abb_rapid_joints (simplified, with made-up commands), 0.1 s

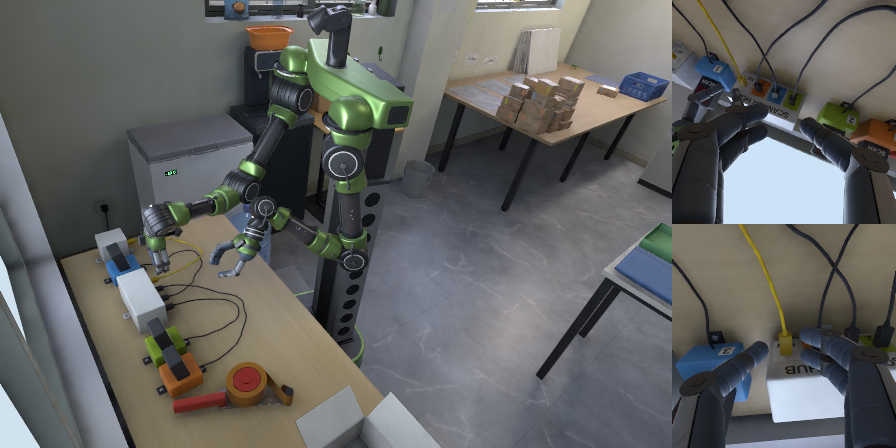R joints -34 39 66 -39 -110 -84, 612 63 896, 3 5 -100, -28 96 4, 30, tips 0 -24 146, 12 23 147, -12 23 146. L joints -23 -19 141 -43 -103 -49, 437 181 951, 74 -8 -67, -20 92 -33, 30, tips 0 24 145, 12 -23 146, -12 -23 146. Torso joints 599. Base. Camera 600 1173 1906, -39 -70 -60, -91 40 13
T_ROB_R: MoveAbsJ [-33.9,39.1,65.5,-39.0,-110.2,-83.6], v10, fine, tool0;
T_ROB_R: g_MoveTo 30.0;
T_ROB_R: Set_thumb [0.0,-23.8,145.5];
T_ROB_R: Set_index [11.5,23.5,147.0];
T_ROB_R: Set_middle [-11.5,23.2,146.5];
T_ROB_L: MoveAbsJ [-23.4,-19.2,141.4,-42.9,-102.8,-48.6], v10, fine, tool0;
T_ROB_L: g_MoveTo 30.2;
T_ROB_L: Set_thumb [0.0,24.1,145.4];
T_ROB_L: Set_index [11.5,-23.4,146.3];
T_ROB_L: Set_middle [-11.5,-22.9,146.3];
Set_torso [599.2];
Set_base [0.0,0.0,0.0];

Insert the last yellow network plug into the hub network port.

T_ROB_R: MoveAbsJ [-34.4,29.1,87.9,-42.5,-112.6,-85.8], v1000, fine, tool0;
T_ROB_R: Set_thumb [0.0,-23.7,145.6];
T_ROB_R: Set_index [11.5,24.1,147.2];
T_ROB_R: Set_middle [-11.5,23.7,146.7];
T_ROB_L: MoveAbsJ [-23.3,-19.2,141.4,-42.8,-102.8,-48.6], v10, fine, tool0;
T_ROB_L: g_MoveTo 30.7;
T_ROB_L: Set_thumb [0.0,24.5,145.5];
T_ROB_L: Set_index [11.5,-23.6,146.2];
T_ROB_L: Set_middle [-11.5,-23.6,146.4];
Set_base [0.2,0.0,0.0];
